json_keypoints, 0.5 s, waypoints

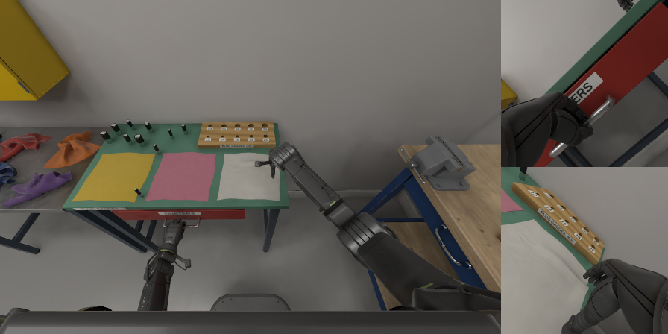R 607 -88 881, 0 0 -100, 100 0 0, 75, tips 12 -5 105, 18 83 106, 3 83 105, -10 83 102, -23 82 89. L 418 278 718, 57 0 -82, -82 1 -57, 0, tips 13 -36 103, 17 -48 104, 4 -47 104, -11 -50 102, -23 -51 92. Base. Head 0 52. Camera 130 1 1496, 61 0 -79, 0 -100 0
{"right": {"points": [607.1, -88.1, 1001.3, 559.5, -88.1, 881.4, 654.6, -88.4, 881.3], "thumb": [12.2, -4.9, 104.7], "index": [17.8, 82.6, 105.5], "middle": [3.3, 83.0, 105.1], "ring": [-10.1, 83.0, 102.4], "little": [-22.8, 81.8, 88.7]}, "left": {"points": [349.2, 278.0, 816.9, 409.4, 278.4, 712.6, 425.8, 278.3, 724.0], "thumb": [13.3, -36.2, 103.2], "index": [16.6, -47.8, 104.4], "middle": [3.7, -46.6, 104.4], "ring": [-10.8, -49.8, 102.0], "little": [-23.3, -50.7, 91.9]}, "base": [0.0, 0.0, 0.000], "head": [0.000, 0.908]}

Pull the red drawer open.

{"right": {"points": [606.4, -88.3, 1001.7, 559.0, -88.3, 881.7, 653.9, -88.6, 881.7], "index": [18.3, 82.4, 105.5], "middle": [3.1, 82.9, 105.0], "ring": [-10.1, 83.1, 102.4], "little": [-22.7, 81.8, 88.7]}, "left": {"points": [186.7, 277.2, 823.8, 240.2, 277.2, 715.9, 257.3, 277.4, 726.2], "thumb": [15.3, -59.2, 91.2], "index": [16.5, -35.4, 99.2], "middle": [3.7, -41.6, 102.4], "ring": [-9.8, -44.8, 100.0], "little": [-22.3, -46.1, 91.2]}, "base": [-0.1, 0.0, 0.000], "head": [-0.002, 0.908]}
